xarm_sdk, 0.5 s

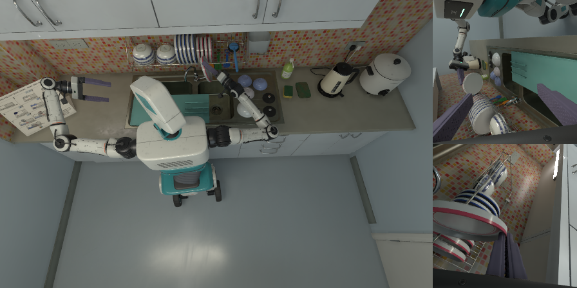R 519 -201 413, 77 63 10, -36 29 88, 3. L 402 362 398, 8 -86 -50, -5 50 -86, 128. Base. Camera -392 -174 1350, 39 -3 -92, -12 -99 -2
right.set_servo_cartesian([518.8, -201.4, 413.3, 83.4, 27.1, 126.6])
right.set_gripper_position(17)
left.set_servo_cartesian([401.8, 362.0, 398.3, -120.2, 0.0, -174.9])
left.set_gripper_position(850)
base.move(0.0, 0.0, 0.0)

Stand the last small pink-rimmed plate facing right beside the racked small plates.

right.set_servo_cartesian([536.9, -275.3, 458.6, 83.5, 9.1, 119.7])
right.set_gripper_position(3)
left.set_servo_cartesian([401.7, 362.1, 398.2, -120.2, 0.0, -174.9])
base.move(-0.1, 0.0, 0.0)
